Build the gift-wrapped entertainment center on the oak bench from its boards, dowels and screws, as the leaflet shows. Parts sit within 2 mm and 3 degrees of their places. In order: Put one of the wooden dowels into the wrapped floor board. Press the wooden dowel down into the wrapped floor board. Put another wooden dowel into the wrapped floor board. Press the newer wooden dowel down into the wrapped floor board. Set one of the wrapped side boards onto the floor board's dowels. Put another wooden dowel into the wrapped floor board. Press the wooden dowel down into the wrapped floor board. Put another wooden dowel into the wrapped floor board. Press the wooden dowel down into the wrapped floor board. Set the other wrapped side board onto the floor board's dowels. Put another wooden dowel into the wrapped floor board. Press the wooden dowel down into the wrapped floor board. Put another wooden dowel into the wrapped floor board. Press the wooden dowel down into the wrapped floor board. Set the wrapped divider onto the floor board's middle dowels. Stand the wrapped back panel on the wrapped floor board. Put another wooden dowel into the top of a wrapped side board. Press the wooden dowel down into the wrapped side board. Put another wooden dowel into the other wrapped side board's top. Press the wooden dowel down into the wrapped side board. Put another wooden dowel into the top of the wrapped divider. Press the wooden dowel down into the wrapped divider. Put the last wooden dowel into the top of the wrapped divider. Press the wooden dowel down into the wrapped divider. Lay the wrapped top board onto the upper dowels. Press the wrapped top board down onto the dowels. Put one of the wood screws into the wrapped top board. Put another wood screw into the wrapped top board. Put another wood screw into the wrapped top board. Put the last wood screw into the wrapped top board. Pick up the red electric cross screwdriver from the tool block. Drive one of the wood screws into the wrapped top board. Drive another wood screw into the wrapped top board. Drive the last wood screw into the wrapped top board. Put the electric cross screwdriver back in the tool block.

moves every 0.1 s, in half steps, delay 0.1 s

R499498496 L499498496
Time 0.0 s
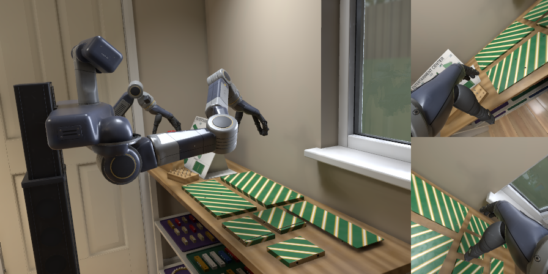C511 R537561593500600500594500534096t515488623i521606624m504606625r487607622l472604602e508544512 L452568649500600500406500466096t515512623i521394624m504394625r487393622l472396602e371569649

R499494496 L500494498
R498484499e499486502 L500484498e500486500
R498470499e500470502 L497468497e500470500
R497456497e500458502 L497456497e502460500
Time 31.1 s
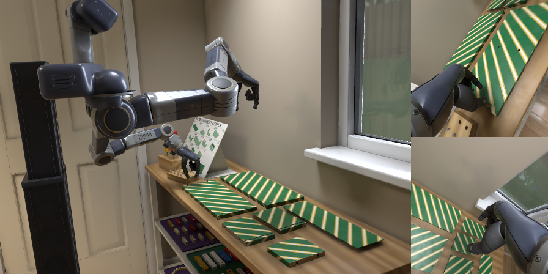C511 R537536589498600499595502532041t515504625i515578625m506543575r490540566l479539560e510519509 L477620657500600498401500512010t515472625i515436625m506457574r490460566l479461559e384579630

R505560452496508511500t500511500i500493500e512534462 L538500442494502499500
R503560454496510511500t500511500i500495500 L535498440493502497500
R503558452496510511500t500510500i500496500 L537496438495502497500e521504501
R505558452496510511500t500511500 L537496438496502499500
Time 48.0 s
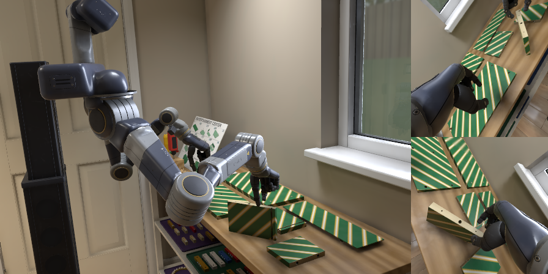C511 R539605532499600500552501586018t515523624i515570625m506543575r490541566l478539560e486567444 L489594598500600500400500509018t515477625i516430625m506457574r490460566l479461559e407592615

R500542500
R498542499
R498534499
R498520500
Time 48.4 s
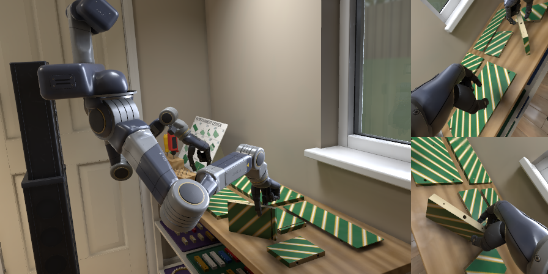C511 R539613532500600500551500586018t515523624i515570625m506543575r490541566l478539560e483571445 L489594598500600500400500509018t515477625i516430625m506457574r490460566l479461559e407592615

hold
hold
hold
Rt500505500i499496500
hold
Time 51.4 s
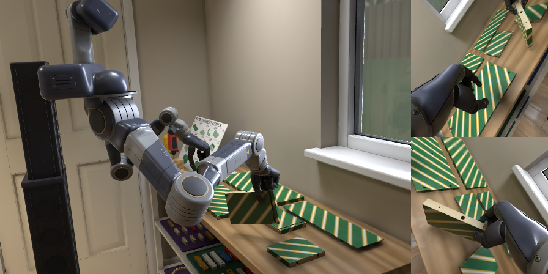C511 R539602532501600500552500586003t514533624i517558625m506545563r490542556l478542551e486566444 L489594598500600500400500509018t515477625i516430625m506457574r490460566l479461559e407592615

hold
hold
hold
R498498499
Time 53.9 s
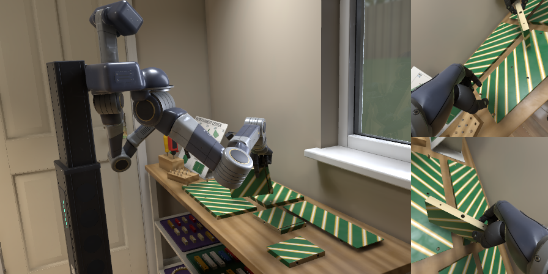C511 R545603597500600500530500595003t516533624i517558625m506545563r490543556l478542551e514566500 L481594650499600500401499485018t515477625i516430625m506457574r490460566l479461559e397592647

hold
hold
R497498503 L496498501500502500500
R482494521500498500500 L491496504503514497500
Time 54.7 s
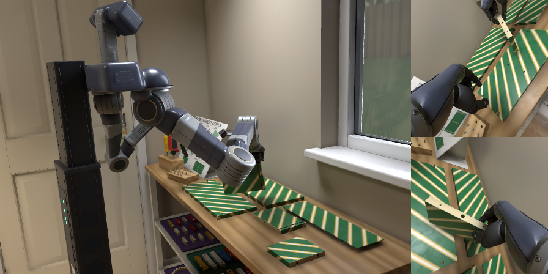C511 R537601608500600501527499596003t516533624i517558625m506545563r490543556l478542551e517567505 L478592651503600506400502505018t515477625i516430625m506457574r490460566l479461559e394592647

R449486586502488501500e530482573 L476490504509534496500
R450488586502486501500e523482579 L478490501507534496500
R454488585502486501500 L477488499507534496500
R458488584500484502500 L477488499507534496500
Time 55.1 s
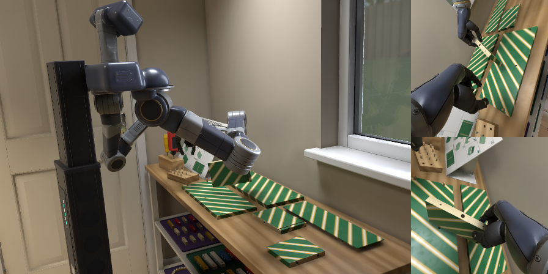C511 R527599627499600502517498599003t516533624i517558625m506545563r490543556l478542551e523564521 L474590652508599511405504531018t515477625i516430625m506457574r490460566l479461559e390592648

R460488583500484502500 L478490501507534496500
R460488582502482501500 L480492503507534496500
R461492579501480504500e498476579 L480492503509534496500
R460492575501480504500e494474578 L482492502509534496500
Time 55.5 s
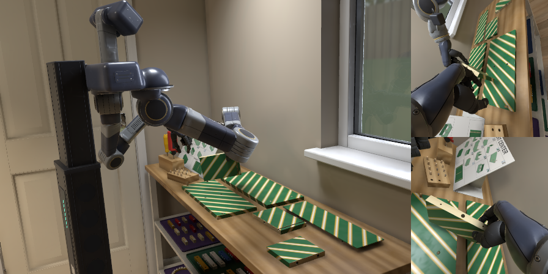C511 R518597646497600502504499600003t516533624i517558625m506545563r490543556l478542551e524560540 L469588653515598514417505555018t515477625i516430625m506457574r490460566l479461559e387590650

R459492569501478504500e485480576 L484494504507534496500
R456494564501476504500e478484573 L487498507507534496500
R455498560499476504500e473484570 L488500511507534494500
R450500551499474504500e471486567 L491502514507534494500
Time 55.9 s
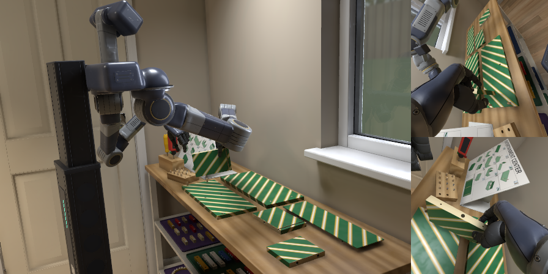C511 R509596662494600500486499599003t516533624i517558625m506545563r490543556l478542551e521555557 L467587655522596515434503575018t515477625i516430625m506457574r490460566l479461559e385587654

R445502544499472506500e467488561 L494504518507534496500
R438504533499472506500 L499510521509534496500
R438506523497472507500t503526489 L504512524507530494500
R460514512499482504500 L503506514503518497500
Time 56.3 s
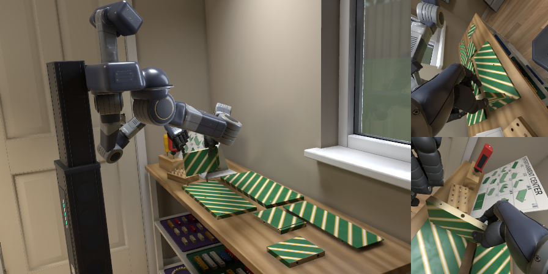C511 R496597671490599496466500594003t516533624i517558625m506545563r490543556l478542551e514552571 L466589660530594514456501590018t515477625i516430625m506457574r490460566l479461559e385584658

R486518501 L500500502502506500500
R499512494
hold
hold
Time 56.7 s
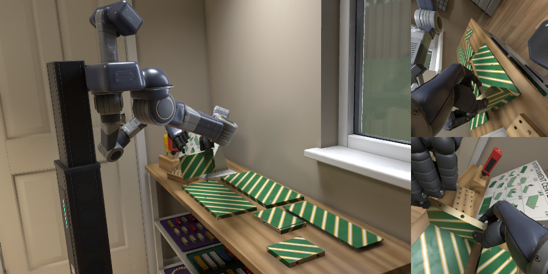C511 R492601672489599495461500592003t515533624i516558625m506545563r490543556l478542551e511553574 L467589661531594513461500592018t515477625i516430625m506457574r490460566l479461559e385583660

R500498498
L498502499
R501502498499500504500 L499508496e493500497
R503506497497502507500 L499516496502500500500
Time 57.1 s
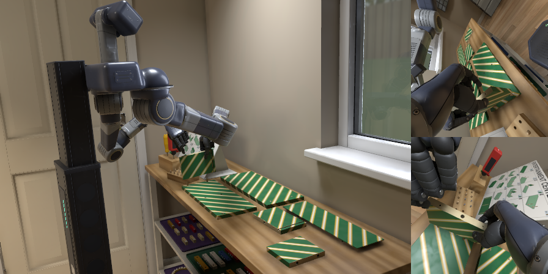C511 R493601672488599495461500592003t515533624i516558625m506545563r490543556l478542551e511553574 L466590661531594513460500592018t515477625i516430625m506457574r490460566l479461559e385583659

R503510497498504509500 L504524499
R501508496498502509500 L508530500
R501504496 L513538503
L515544505
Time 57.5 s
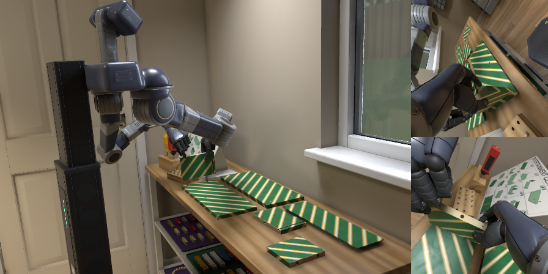C511 R493603672483598494462499593003t515533624i516558625m506545563r490543556l478542551e510554575 L468596661531594514460500592018t515477625i516430625m506457574r490460566l479461559e384585657

R500498498500502500500 L513542503
L509532502
L504516501
L501504498
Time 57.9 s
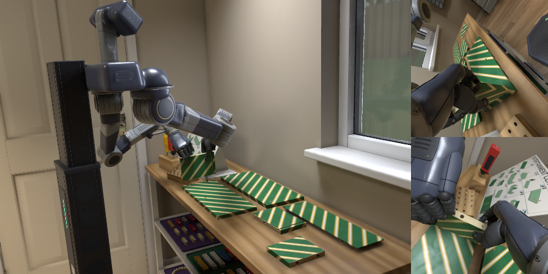C511 R493603672483598494463499593003t515533624i516558625m506545563r490543556l478542550e509554575 L471604663531594514461500592018t515477625i516430625m506457574r490460566l479461559e385587654

R499496496
Lm500500501
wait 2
R499494496
R501492496 Lm500499501
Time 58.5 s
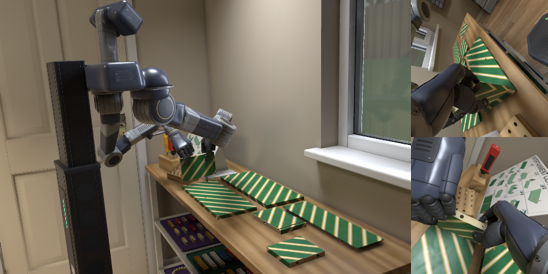C511 R493603672483598494463499593003t515533624i516558625m506545563r490543556l478542550e509555575 L471604663531594514460500592019t515477625i516430625m506457574r490460566l479461559e385587653

hold
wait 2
Lt500494500i500504500
hold
Lt500494500i500504500
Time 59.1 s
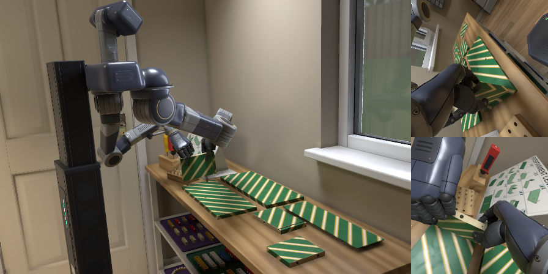C511 R493603672483598494463499593003t515533624i516558625m506545563r490543556l478542550e510554574 L471604663531594514460500592018t515476625i516430625m506456574r490460566l479461559e385587653

Lt500495500i500504500
Lt500495500i500504500
Lt500495500i500504500
Lt500495500i500505500
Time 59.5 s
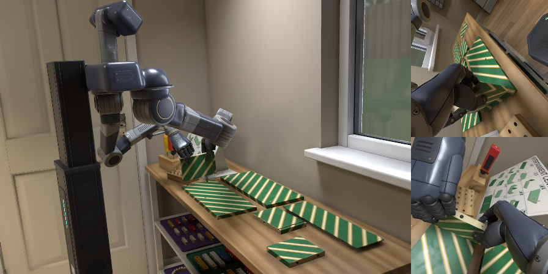C511 R493603672483598494463499593003t515533624i516558625m506545563r490543556l478542550e510554574 L471604663531594514460500592008t515468625i516436625m506456574r490460566l479461559e385587653

Lt499500500i500505500
Rt504527489i504475488 Lt500498499i500501500
Lt501487496i502510497m500501498r500500499l500500499
Lt502476491i503519492m500500497r500500497l500500497
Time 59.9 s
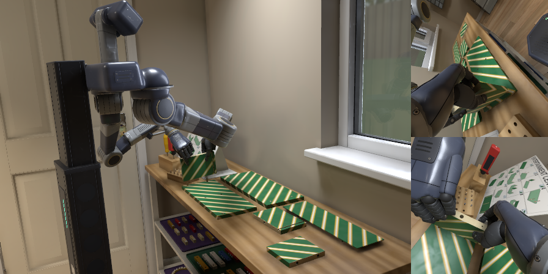C511 R493603672483598494463499593003t515533624i517558625m506545563r490543556l478542550e510554574 L471604663531594514460500592005t515468625i515439626m506456574r490460566l479461559e385587653

Lt503470487i505526488m500500497l501500497
Lt503472488m500500497r500500497
Lt503475490i505523490m500500497r500500497l501499498
Lt502483494i503515494m500500497l501499498
Lt501487496i502512496m500500497r500500497l500500498
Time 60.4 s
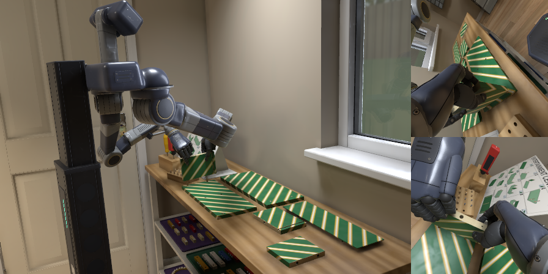C511 R493603672483598494463499593003t515533624i517558625m506545563r490543556l478542550e510554574 L471604663531594514460500592002t515465624i515440625m506456570r490460561l479460555e385587653

Lm500500497l500500498
R499500496497500505500 L501500496499500502500m500500497r500499497l500500498
R499508496494498510500 L501500498494500508500m500500497l500499498
R498510499494498510500 L500502498494500510500
R498508499 L500506498497498505500m500500497r499499499l500499499
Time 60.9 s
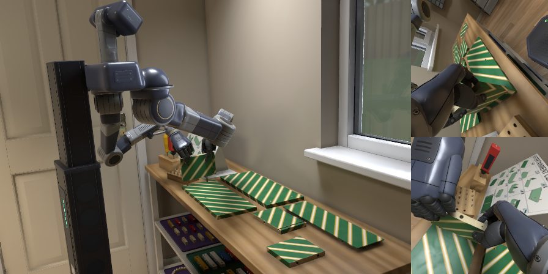C511 R493604672480598492462500593003t515533624i517558625m506545563r490543556l478542550e509554576 L471605662529595512461501592003t515465624i515439625m507456566r490460558l479460553e386587655

R497504497499500502500 L499506496
R497502495 L499504496500500500500
R499500494 L500504498m500499499r500499499l500499499
R499502496 L501504498t501485495i502514495
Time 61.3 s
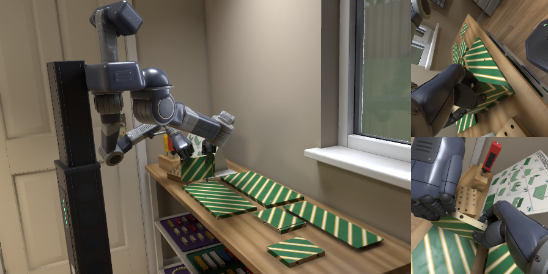C511 R493606672478597491462501593003t515533624i517558625m506545563r490543556l478542550e507554577 L470606662526596510460501592003t515465624i515439625m507456563r490459557l478459552e386587655

R500504498 L501506498t502482494i503517494r500498499
R497504497 L500506498t502484495i503515495
L500504498t501487496i502513496
Lt501485495i502514495
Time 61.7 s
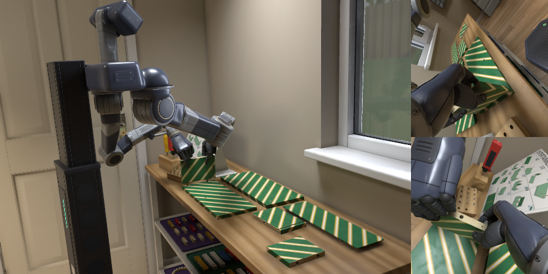C511 R493607672478597491462500593003t515533624i517558625m506545563r490543556l478542550e507555577 L471607663526596511460501592003t515465624i516440625m507455562r490457556l478458551e386587654

Lt501482494i502517494
Rt505527489 Lt502480492i503519492
Lt503477491i504522491
R499504496 L500504498t503473489i505525489
R499512496 L499512496t503472488i505526488
R497518497 L499520496
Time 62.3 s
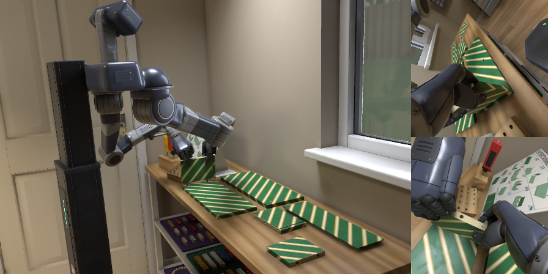C511 R493608672478597491462500593003t516533624i517558625m506545563r490543556l478542550e507555577 L471608663527596511460501592002t515465624i516440625m507455562r490457556l478458551e386587654

R497524495 L501524496
R499530494 L501530498t504472488
R499536494 L501534498
R499540494t502527489i504474487 L501536498e497506495
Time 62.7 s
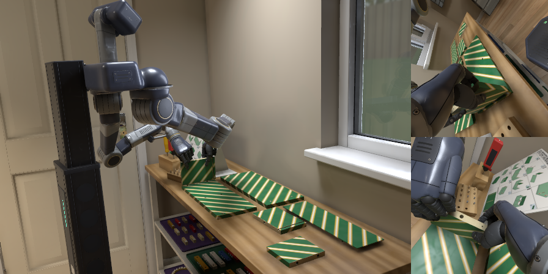C511 R493610672479597492462499593003t516532624i517557625m506545562r490543555l478542550e506555578 L470610662527596511460501591002t514465624i516441625m507455562r490457556l478458551e386588652

R499542494 L501536498
R499544494 L502538500
R501548494 L502540500
R500548492 L500540500
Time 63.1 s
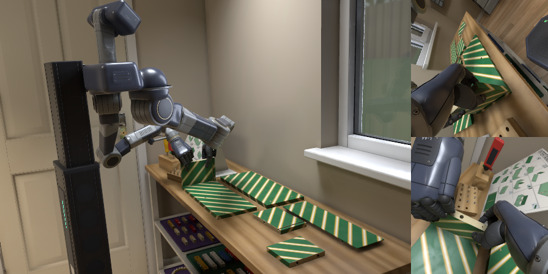C511 R493611673479597493462499592004t516531624i516555625m506545562r490543555l478542550e505556579 L471612662528595511459501591003t513466624i516442624m507454560r490457556l478458551e385588652

R500548492 L500540500
R502548491 L500540502
hold
L500538502
hold
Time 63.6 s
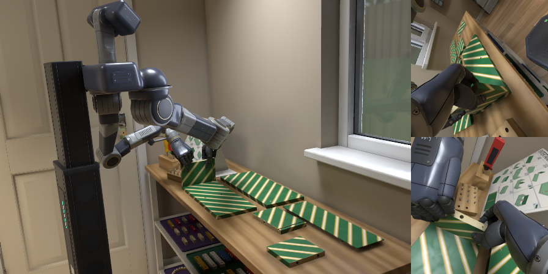C511 R493612673479598493462498592004t516531624i516555624m506545561r490543555l478542550e504556579 L471613662528595512459501591004t513467625i516443624m507454560r490457556l478458551e386589651

hold
R502536491t501515496i502488495m500500501 L500528502t502484495i502512496m500500502
R502524491t500499500i500499500m500500501r500500501 L500520502t500499500i500501500m500500501
R500512492t500498500i500501500m500500501r500500501e506500492 L500510502t500502500i500499500
R500502492t500497500i500502500m499500500r500500501 L500502502t500502500i500497500
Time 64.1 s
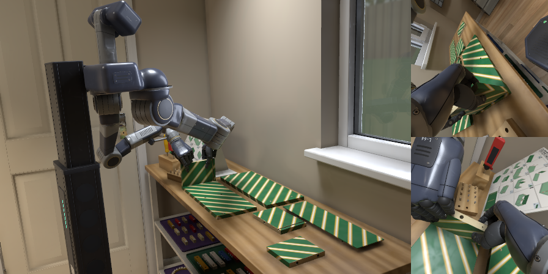C511 R493612673479597492462499592007t515529624i516556625m506545562r490543555l478542550e504556579 L471613662527596511460501592006t513469625i516442624m507454560r490457556l478458551e386589652

R500496492t501497500i500503500m500500499r499500500 L499496502t500503500i500497500
R500490492t500494500i499509500m500500502r500499502l500499501 L498490500t501509499i500491500m500500502r500501502l500501501
R501476494i499513500m500498506r500497506l501498505 L498476499t501508500i499488501m500502507r500503504l501502505
R499460496t499497500i499510500m500497507r500499504l500499504 L499462496t501505500i499491501m500503508r500501505l500501503
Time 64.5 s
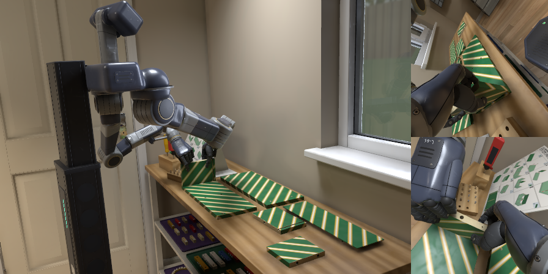C511 R493610672478597490462501593015t516524624i516563625m506545563r490543556l478541551e506556578 L471611663526596510460501592015t514475625i516435624m507454561r490458557l478458551e386588653

R499444496i500504500m500500505r500499507l501498504 L499448496t501501500i499498501m500501506r500501503l501502505
R499440496m500500506l500499504 L499442496m499500506r500500502l500500503
R501462496m500501505r500499505l501499504 L499462496m499500506r500500502l500500502
R500488498t500501500m500499503r500500502 Lm500500502r500500502l500500502
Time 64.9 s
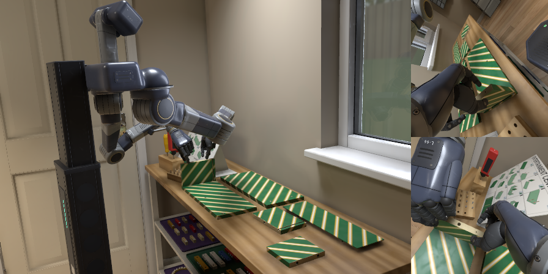C511 R493599672478597491462500593019t515523624i515570625m506543571r490541564l478539557e509552577 L471600662526596511460501592019t515477624i515429626m506456571r490459561l478460557e387585658

Rm500500502 Lm500500502r500500502
Rr500500501l500500501 L500500498r500500502
R499500496 Lm500500502r500500502l501500501
Lr500500502
R509492477502506500500 L500498498499494502500t500495500i500507500r500501502l501501501
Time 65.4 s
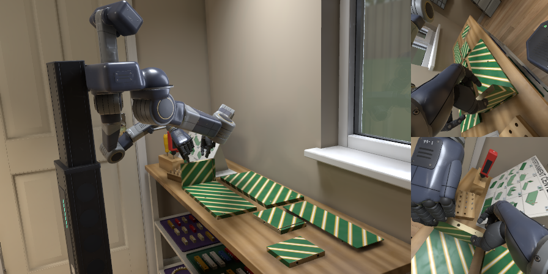C511 R493598672478597490462501593018t515523624i515570625m506543574r490541566l479539559e509552577 L471600662526596510460501592019t515477624i515430626m506457573r490459564l478460559e387585658

R522478445501516498500e548514433 L500492500495484503500
R532468418503522497500e560518406 L502486501493478504500t500495500i500507500
R534464410503524497500e552518399 L501486504493476506500t500495500
R534464408501526498500 L499490506493474506500t501494499i501508498
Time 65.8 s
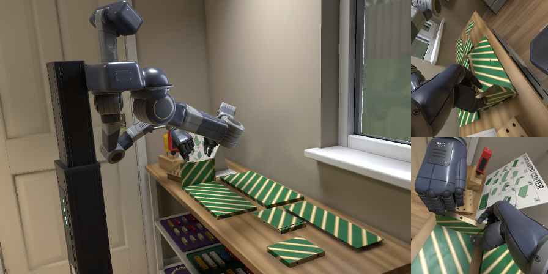C511 R497594662479598494472499596018t515523624i515570625m506543574r490541566l478539560e518555564 L471598663523597510451503587011t515472624i515436626m506457574r490460566l479461560e387585658

R536466407501528498500 L496492509493474506500t500497500i500500499
R538468409502528500500 L495494512493474506500
R537470407500526500500e515510408 L497496513493474506500e494498499
R539470406500526498500e509504409 L497500515493474506500
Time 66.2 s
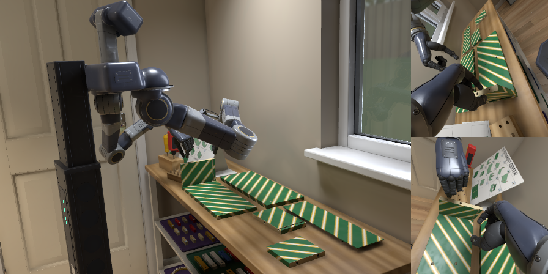C511 R505587643480598501493497600018t515523624i515570625m506543574r490541566l478539560e524559542 L470597665517598508435505575006t515468624i516439625m506456574r490460566l479461560e387586657

R539472406499528496500e502506413 L496502517495476505500
R540474408500528498500e494508415 L494504518495476505500
R540474408500526498500e487506421 L494506518495476505500
R539474406498526499500e483504422 L492508520495476505500
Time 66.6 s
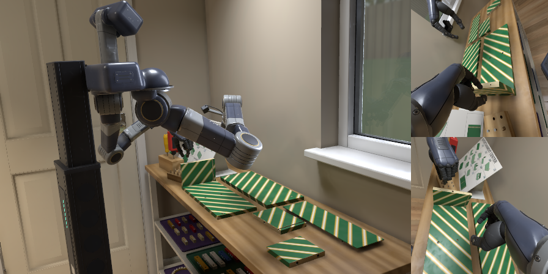C511 R514581623482598506514496599018t515523624i515570625m506543574r490541566l478539560e524561521 L469597669511599506421505561006t515468624i515438625m506456574r490460566l479461560e386586657

R539474406498528499500e480502425 L492510520495476503500
R542476408498528499500e477500427 L492512520495478503500
R542476408498528499500e474498432 L493512522497478505500
R542476408496528499500e472496435 L491514525497478505500
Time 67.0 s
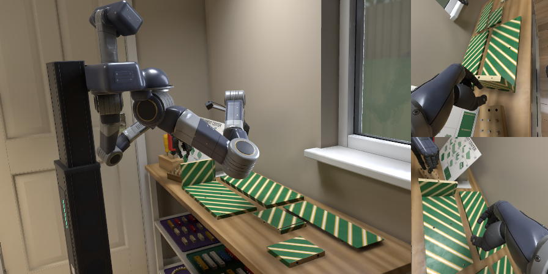C511 R523575603485598509534496594018t515523624i515570625m506543574r490541566l478539560e519562504 L468599674507600503411505546006t515468624i515438625m506456574r490460566l479461560e385587654

R542478408496526499500e469494439 L491516523497478503500
R542478408495526497500 L491518523497480503500
R540476408495526497500 L491520521499480504500
R540476410495526497500 L491522521499480504500
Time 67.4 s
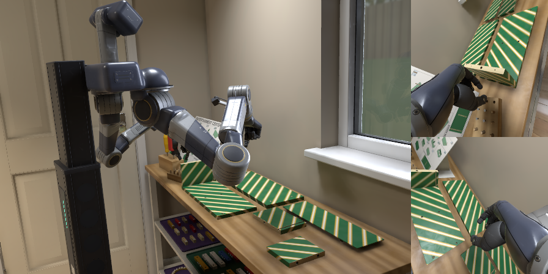C511 R532570583489599510553498585018t515523624i515570625m506543574r490541566l478539560e512561490 L466603679504600501405503531006t515468624i515438625m506456574r490460566l479461560e384588652

R540476410495528497500e469488454 L491522521499482502500
R540476410493526497500e471482456 L492522520499482502500
R540474410493526497500e474480461 L492522518500482502500
R540474410493526497500e475482465 L492524516500482502500
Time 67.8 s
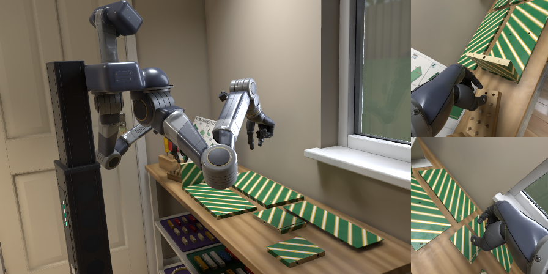C511 R542565563493599509569499572018t515523624i515570625m506543574r490541566l478539560e504559480 L464608684501600500401501516006t515468624i515438625m506456574r490460566l479461560e384590649

R538474411493526497500e476480467 L492526516500482500500
R538472411493526496500e479478470 L493526514500484500500
R539470413493526496500e481476474 L495524512500486500500
R539468413493524496500e484474475 L494522510500486500500
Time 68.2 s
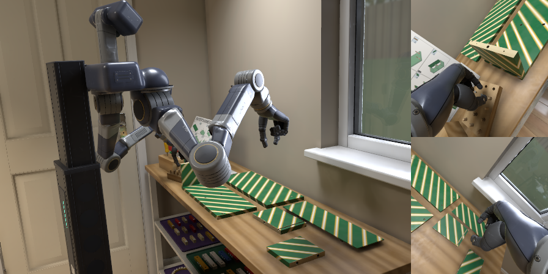C511 R551559543496600505582500557018t515523624i515570625m506543574r490541566l478539560e499555472 L463614688500600500400500503006t515468624i515438625m506456574r490460566l479461560e384592644

R539468413493524496500e484474477 L493520506502488500500
R530474427493520496500e490476484 L495518503502492500500
R515484461495512497500 L498518500
L498516500
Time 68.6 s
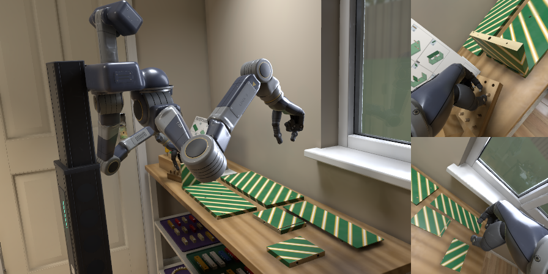C511 R559553524500600501591500542018t515523624i515570625m506543574r490541566l478539560e495550467 L462619689500600500400500494006t515468624i515438625m506456574r490460566l479461560e385594640

hold
hold
hold
hold
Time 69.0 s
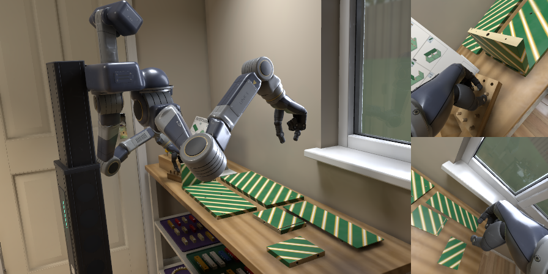C511 R560552523500600500592500540018t515523624i515570625m506543574r490541566l478539560e495549467 L462621689500600500400500494006t515468624i515438625m506456574r490460566l479461560e385594639

hold
hold
R497500503 L499500502
L497500503
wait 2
